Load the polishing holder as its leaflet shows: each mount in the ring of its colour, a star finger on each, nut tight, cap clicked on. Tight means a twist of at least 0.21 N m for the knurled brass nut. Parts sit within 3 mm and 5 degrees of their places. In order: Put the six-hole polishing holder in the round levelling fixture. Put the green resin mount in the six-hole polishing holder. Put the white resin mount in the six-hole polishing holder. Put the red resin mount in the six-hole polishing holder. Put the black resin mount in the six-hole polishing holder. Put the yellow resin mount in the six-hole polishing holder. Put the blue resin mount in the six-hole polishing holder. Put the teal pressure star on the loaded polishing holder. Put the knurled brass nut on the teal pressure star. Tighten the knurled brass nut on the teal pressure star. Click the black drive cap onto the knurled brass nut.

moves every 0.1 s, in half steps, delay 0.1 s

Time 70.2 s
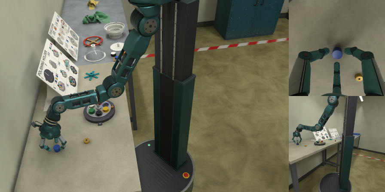C541 R378747443498600499574502568047t500468652i527516652m473516652e453687485

hold
hold
hold
hold
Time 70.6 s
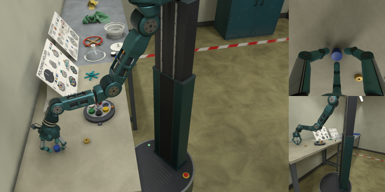C541 R378749443500600500574500568047t500468652i527516652m473516652e450685484

R499502498
hold
Rt500506500i496498500m504498500
Rt500510500
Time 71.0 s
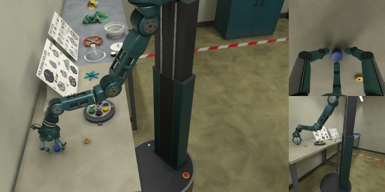C541 R378749443500600500574500568047t500468652i527516652m473516652e450685484

Rt500505500i496498500m504498500
Rt500505500i496498500m504498500
Ri496498500m504498500
Ri496498500m504498500
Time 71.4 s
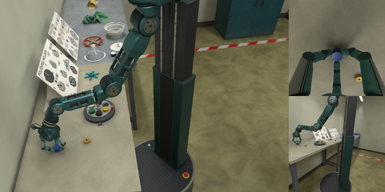C541 R378749443500600500574500568033t500477653i522513652m478513652e450685484

Rt500504499i496497499m504498499
Rt500510496i489494495m511494495
Rt500514494i483490491m517490491
Rt500511495i486492493m514492493
R503490505t500509496i488493494m513493494
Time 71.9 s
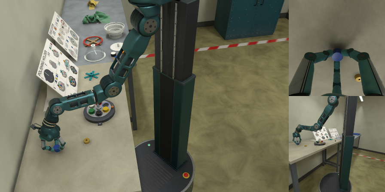C541 R378749443500600500574500568026t500480652i519511652m481511652e450685484

R509472513499500503500m512493494
R523460528494504510500m512493495
R543460550489510522500i489494495
R559466567485512528500
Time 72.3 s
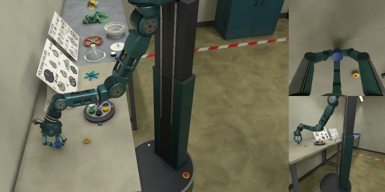C541 R380743447495600497575505566027t500480652i519511652m481511652e454689486

R567466574485514532500
R570468576485514532500t500508497m511494495
R573468577487516531500i490494495
R574466579489516523500
